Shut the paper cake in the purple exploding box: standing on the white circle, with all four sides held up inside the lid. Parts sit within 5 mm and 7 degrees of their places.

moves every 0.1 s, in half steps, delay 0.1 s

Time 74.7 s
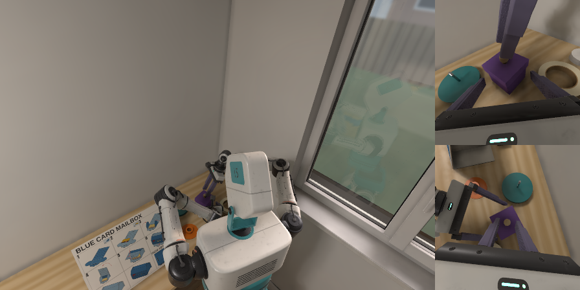C535 R498774521464593488467499594045e591705500 L498795514484557580598500520128e455707444

R521438508 L507438466e491452484
R514456506 L505432473e489446480
R508476503 L504442480
R504490502 L502458487
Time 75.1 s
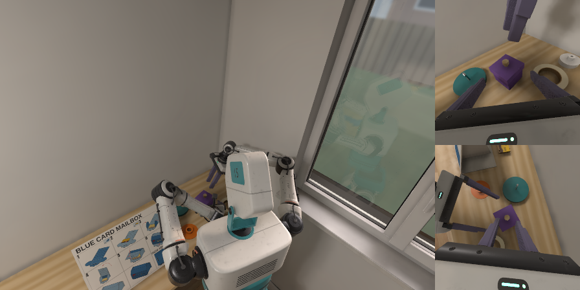C535 R502760522464593488467499594045e595700499 L500782506484557580598500520128e453696440

L502476493
L501490499
hold
hold
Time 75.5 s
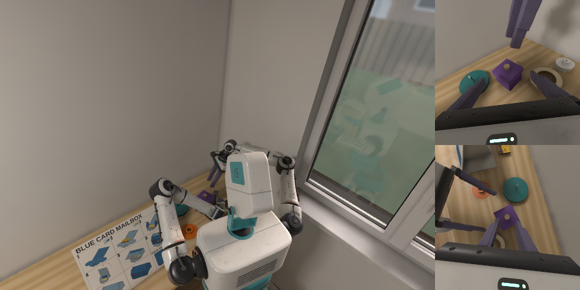C535 R503759522465593488467500594045e595699499 L500776504483557580598500520128e452692438

hold
hold
hold
hold
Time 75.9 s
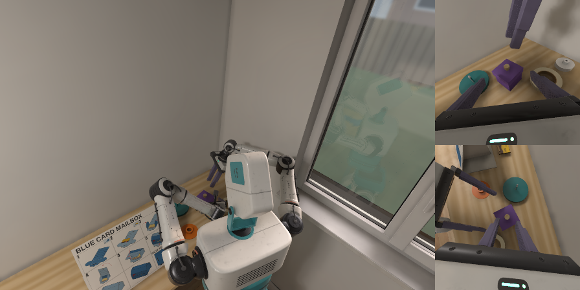C535 R503759522465593488467499594045e595699499 L500776504483557580598500520128e453692438

hold
hold
hold
hold
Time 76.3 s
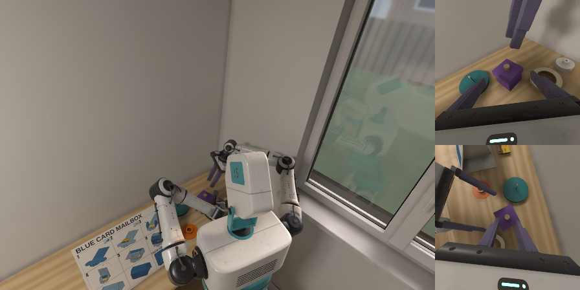C535 R503759522465593488467499594045e595699499 L500776504483557580598500520128e453692438

done
